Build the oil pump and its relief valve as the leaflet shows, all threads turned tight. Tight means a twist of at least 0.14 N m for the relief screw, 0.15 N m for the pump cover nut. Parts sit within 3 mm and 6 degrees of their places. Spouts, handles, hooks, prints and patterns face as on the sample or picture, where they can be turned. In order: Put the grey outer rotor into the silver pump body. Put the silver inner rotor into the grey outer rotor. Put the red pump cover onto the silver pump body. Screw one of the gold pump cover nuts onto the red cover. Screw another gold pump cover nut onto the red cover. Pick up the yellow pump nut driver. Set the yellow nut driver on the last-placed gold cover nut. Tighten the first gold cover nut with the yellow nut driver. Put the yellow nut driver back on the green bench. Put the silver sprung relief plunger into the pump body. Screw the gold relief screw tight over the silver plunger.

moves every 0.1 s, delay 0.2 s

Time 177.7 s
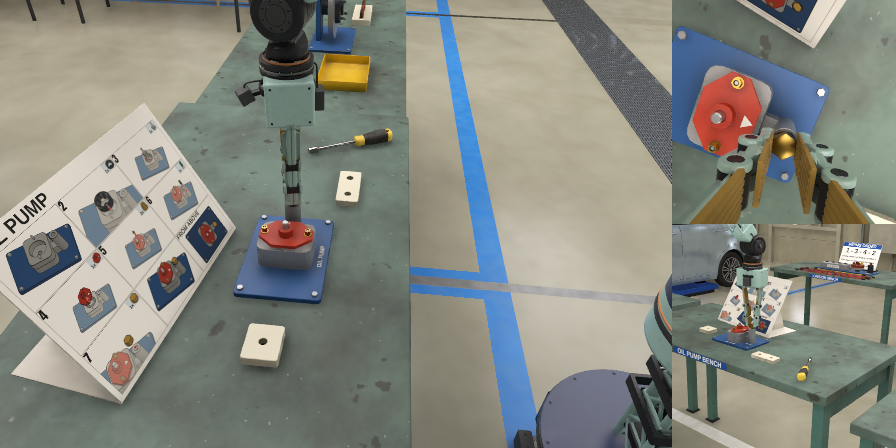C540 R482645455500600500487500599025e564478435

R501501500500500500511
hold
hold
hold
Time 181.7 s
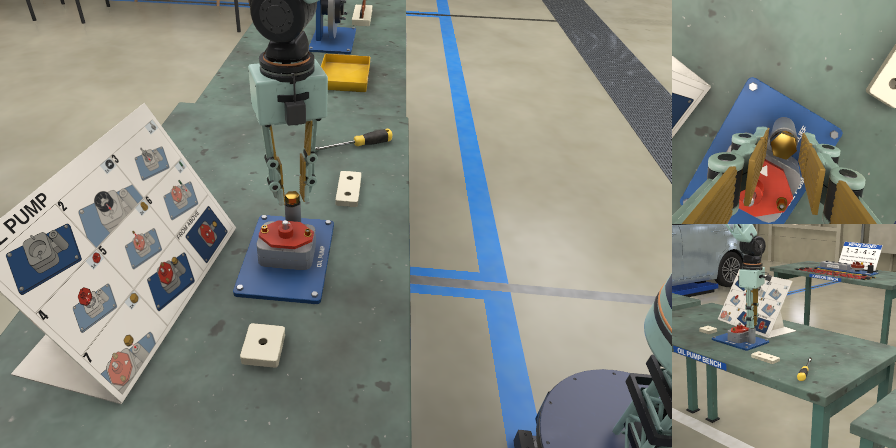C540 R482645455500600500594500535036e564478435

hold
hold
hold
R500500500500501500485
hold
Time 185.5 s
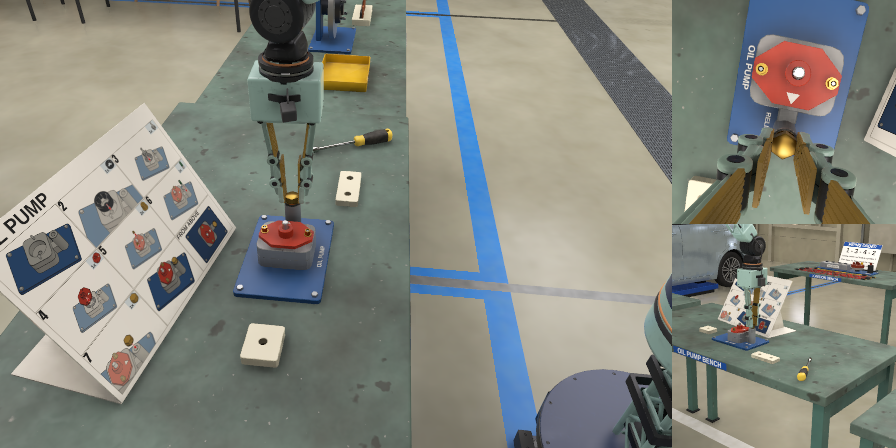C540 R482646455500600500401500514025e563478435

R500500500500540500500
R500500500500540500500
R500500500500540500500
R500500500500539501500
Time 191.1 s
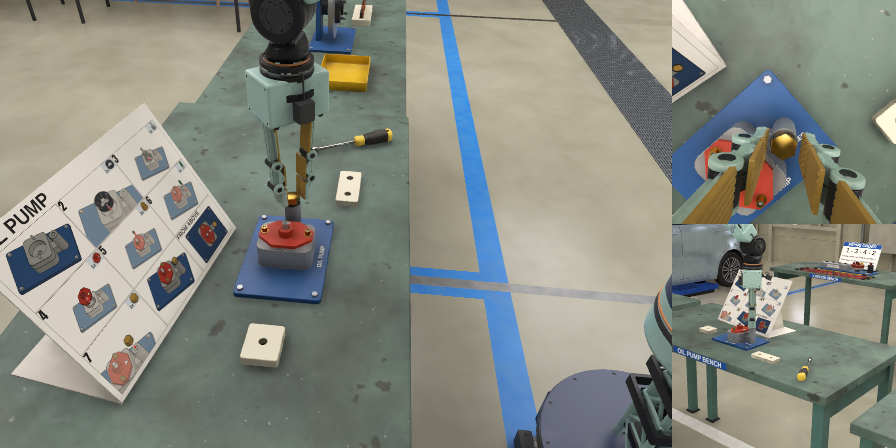C540 R482646455500600500583500556036e563478435

hold
hold
hold
hold
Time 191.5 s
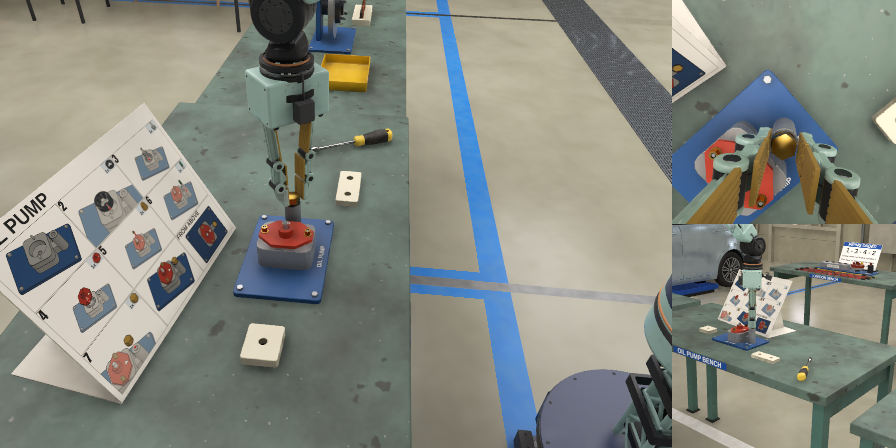C540 R482646455500600500583500556025e563478435

R500500500500512500500
R500500500500529500495
R500500500500538500500
R500500500500540500500
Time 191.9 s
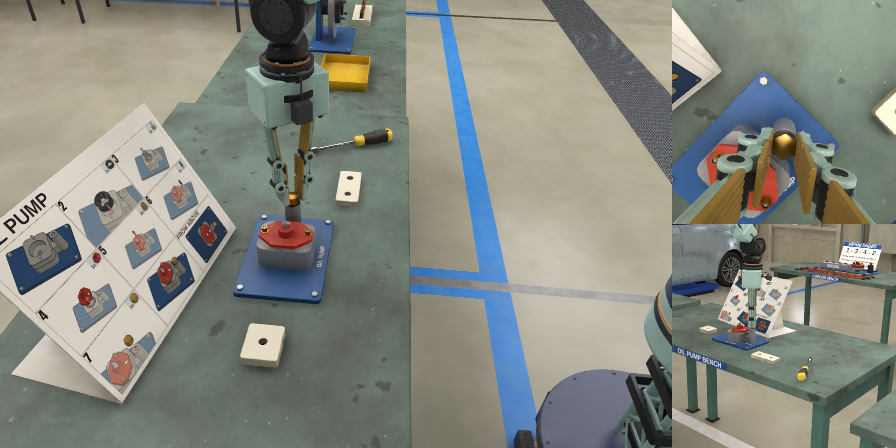C540 R482646455500600500590500544025e563478435

R500500500500540500500
R500500500500540500500
R500500500500540500500
R500500500500540500500
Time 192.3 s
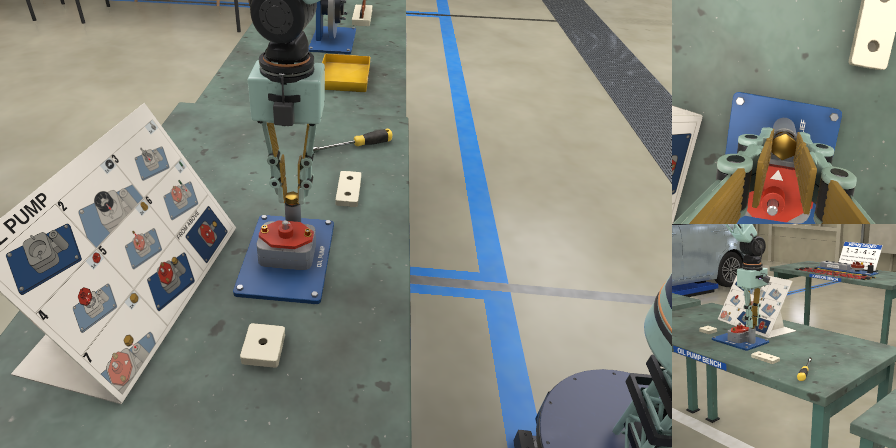C540 R482646455500600500599500483025e563478435

R500500500500540500500
R500500500500539500500
R500500500500539500500
R500500500500540500500
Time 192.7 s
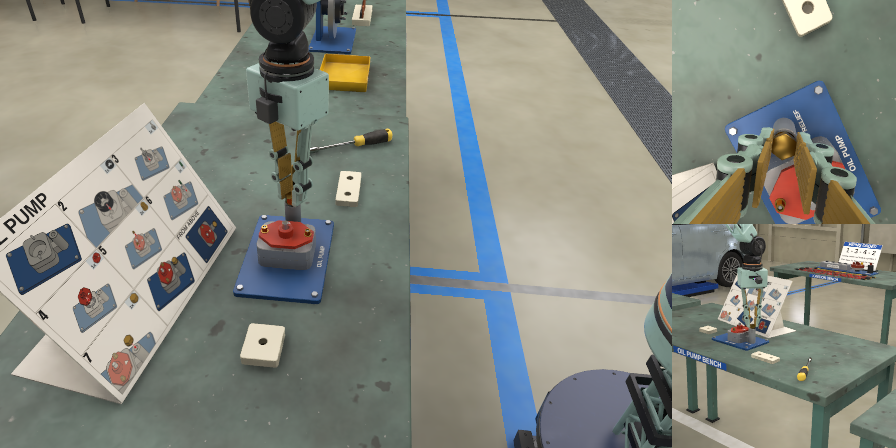C540 R482646455500600500571500429025e563478435

R500500500500540500500
R500500500500540500500
R500500500500540500500
R500500500500540500500
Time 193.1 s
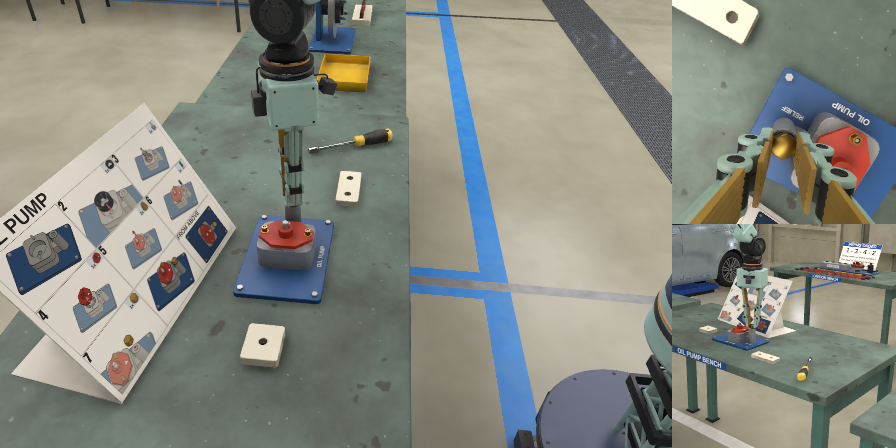C540 R482646455500600500517500401025e563478435

R500500500500540500500
R500500500500540500500
R500500500500540500500
R500500500500540500500
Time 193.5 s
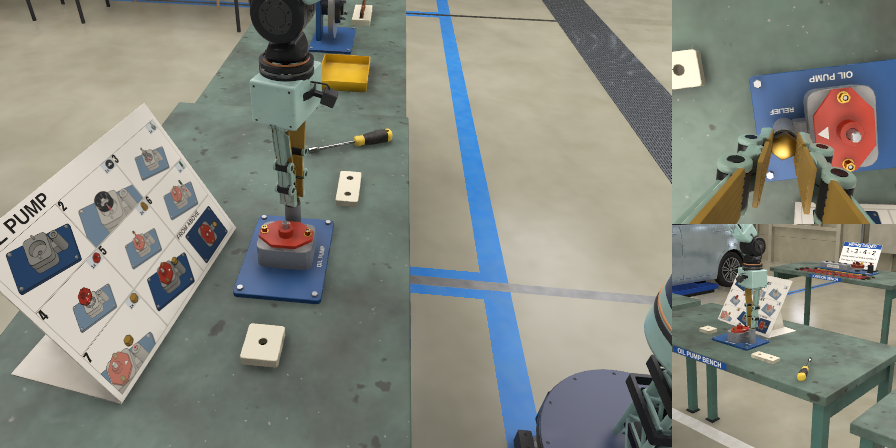C540 R482646455500600500456500410025e563479435

R500500500500539500500
R500500500500540500500
R500500501500540500500
R500500501500540500500
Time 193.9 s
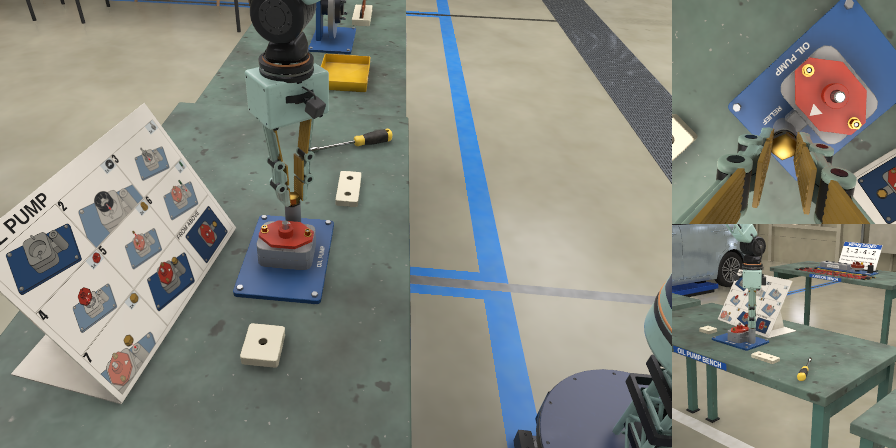C540 R482646455500600500412500452025e563479435

R500500500500540500500
R500500500500540500500
R500500500500540500500
R500500501500540500500
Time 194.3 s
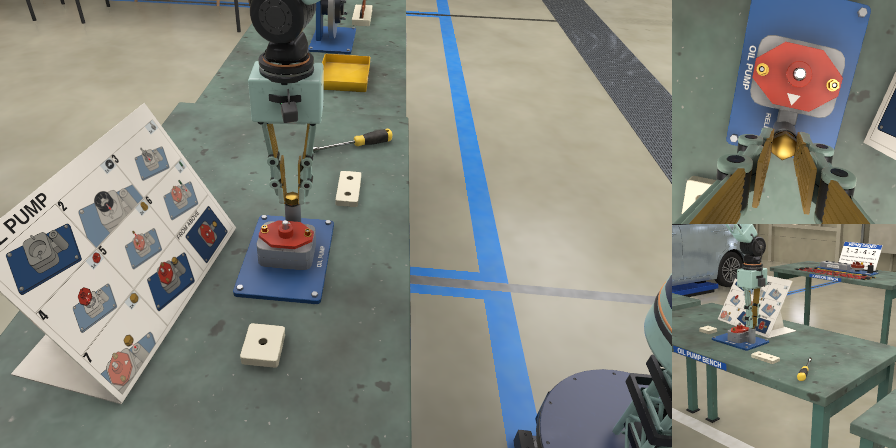C540 R482646455500600500400500504025e563479435

R500500501500540500500
R500500500500540500500
R500500500500539500500
R500500500500539500500
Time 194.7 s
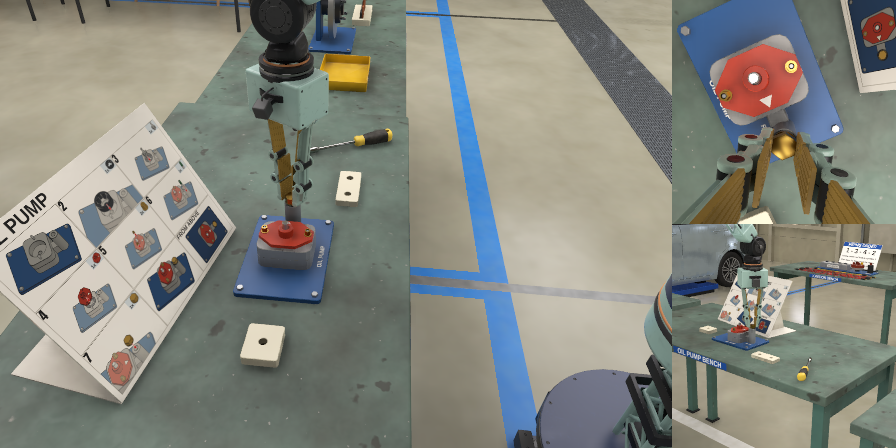C540 R482646455500600500427500568025e563479435

R500500501500540500500
R500500500500538500500
R500500500500524500500
R500500500500509500500
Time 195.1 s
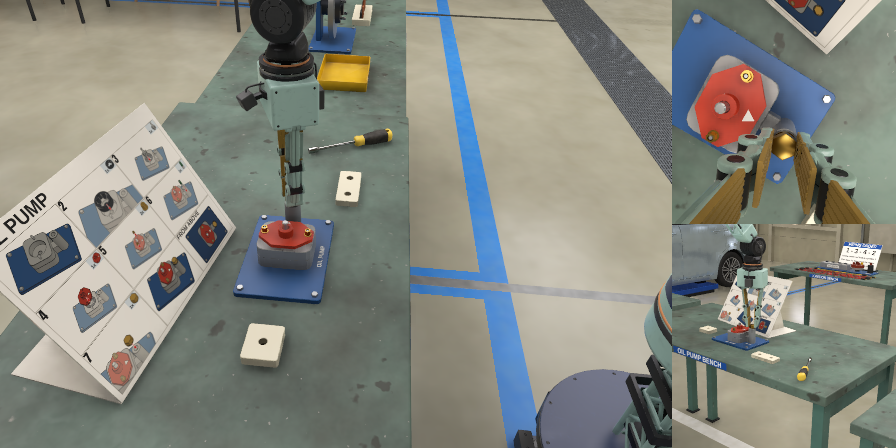C540 R482646455500600500472500596025e563479435

hold
hold
R500500500500499500511
hold
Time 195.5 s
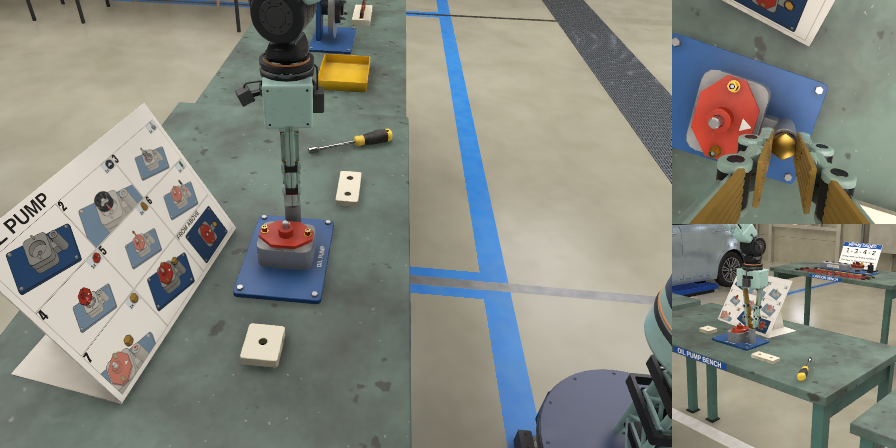C540 R482646455500600500494500600025e563479436

hold
hold
R500500500500498500500
R500500500500485500500
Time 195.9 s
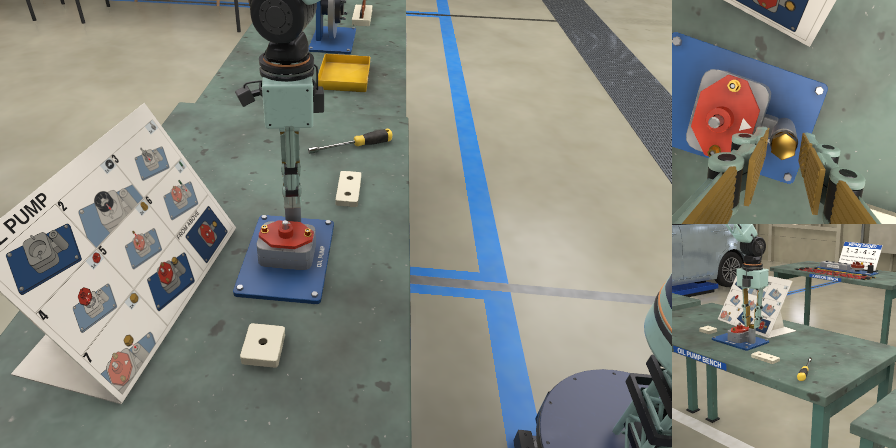C540 R482646455500600500493500600036e563479436

R500500500500469500500
R500500500500461500500
R500500500500460500500
R500500500500460500500
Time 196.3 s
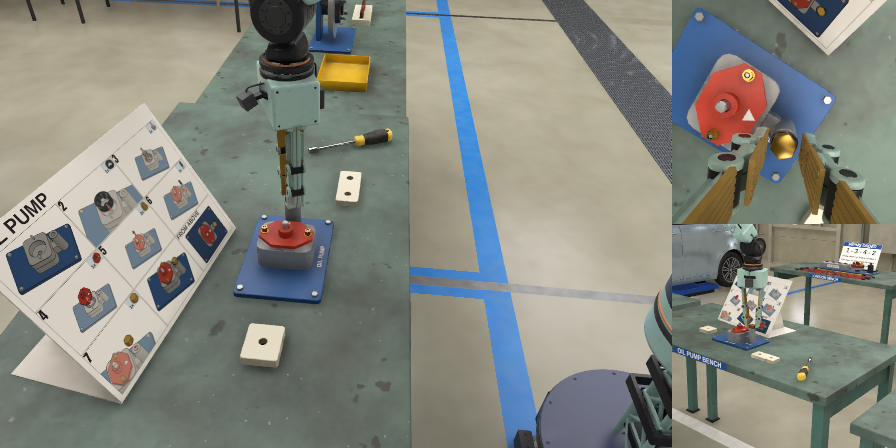C540 R482646455500600500462500592036e563479436

R500500500500460500500
R500500500500460500500
R500500500500460500500
R500500500500460500500
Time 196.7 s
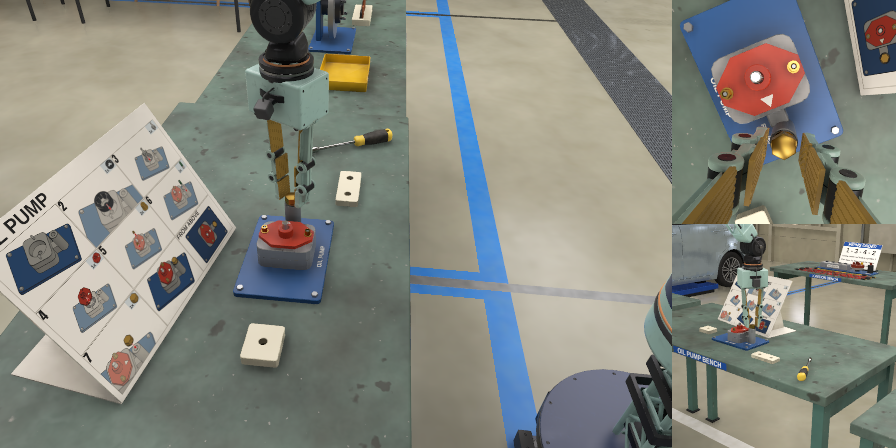C540 R482646455500600500415500553036e563479435

R500500500500460500500
R500500500500461500500
R500500500500461500500
R500500500500460500500
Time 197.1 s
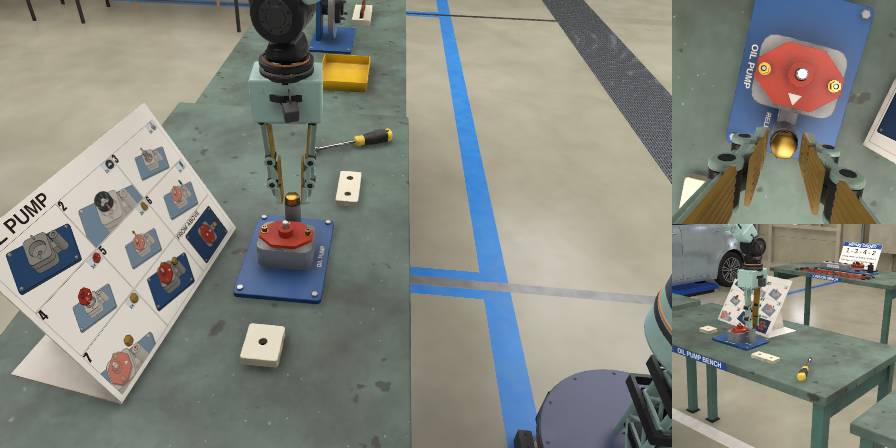C540 R482646455500600500400500494036e563479435

R500500500500460500500
R500500500500460500500
R500500500500460500500
R500500500500461500500
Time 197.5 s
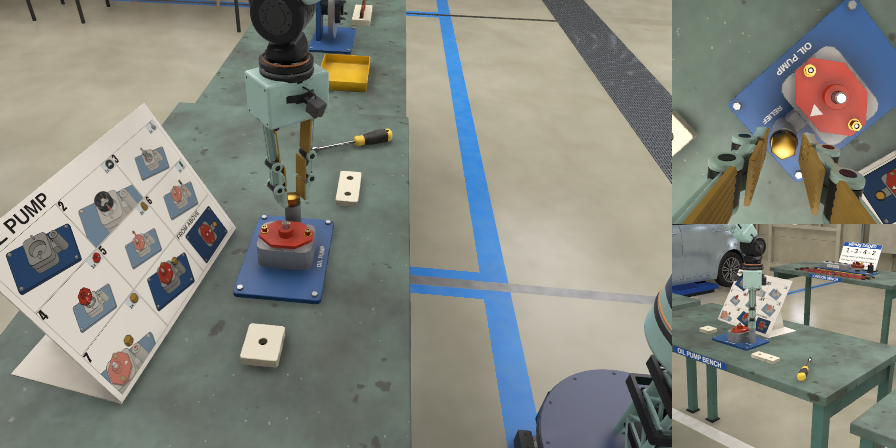C540 R482646455500600500422500437036e563479435

R500500500500460500500
R500500500500460500500
R500500500500461500500
R500500500500461500500
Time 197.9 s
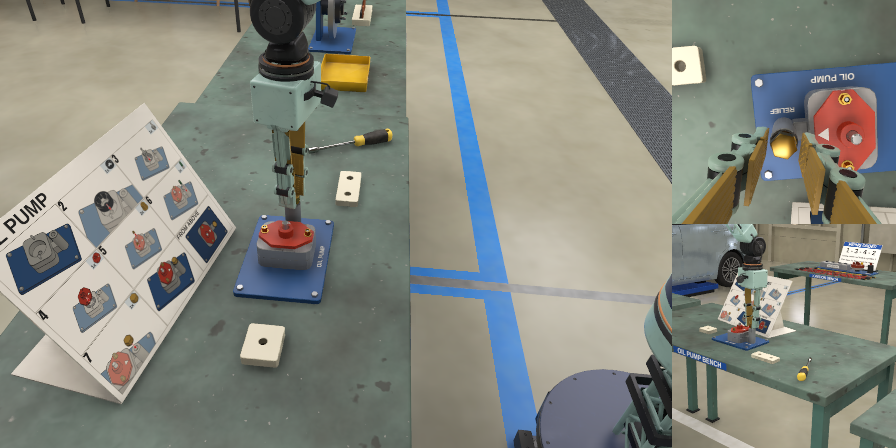C540 R482646455500600500474500404036e563479435

R500500500500460500500
R500500500500460500500
R500500500500460500500
R500500500500460500500
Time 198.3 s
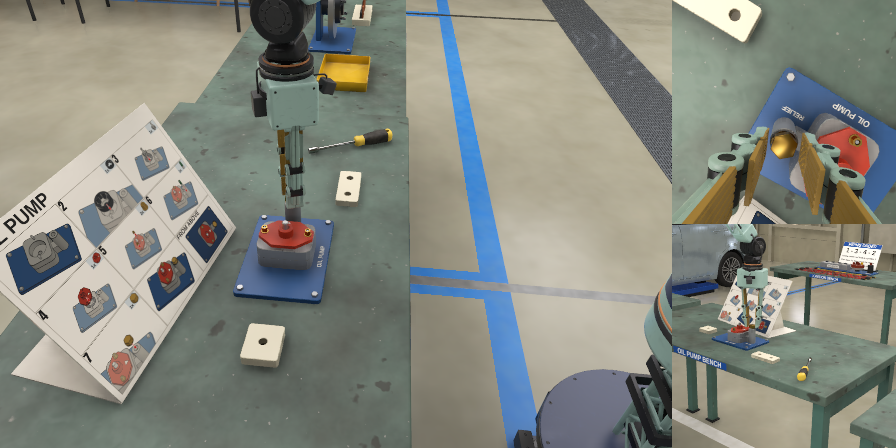C540 R482646455500600500527500404036e563479435

R500500500500461500500
R500500500500461500500
R500500500500460500500
R500500500500460500500
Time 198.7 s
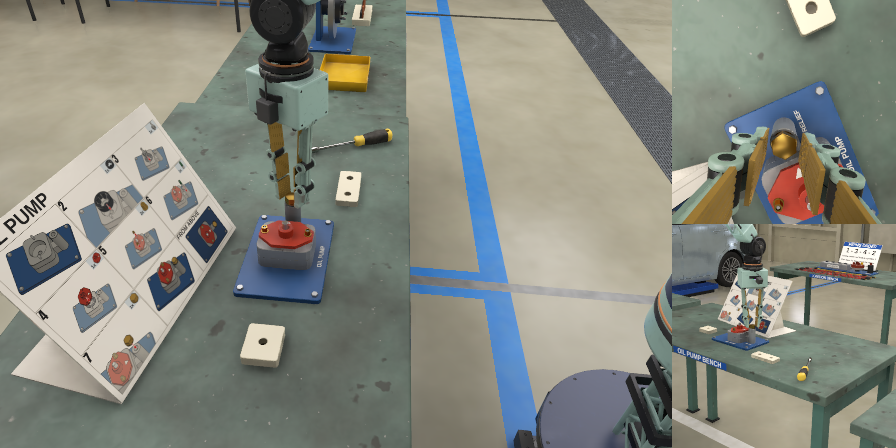C540 R482646455500600500582500443036e563479435

R500500500500460500500
R500500500500460500500
R500500500500460500500
R500500500500460500500
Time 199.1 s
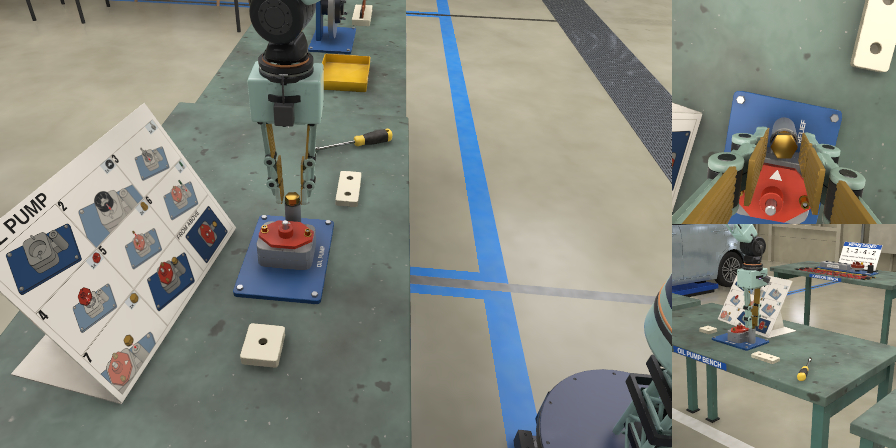C540 R482646455500600500600500502036e563479435

R500500500500464500500
R500500500500479500500
hold
hold
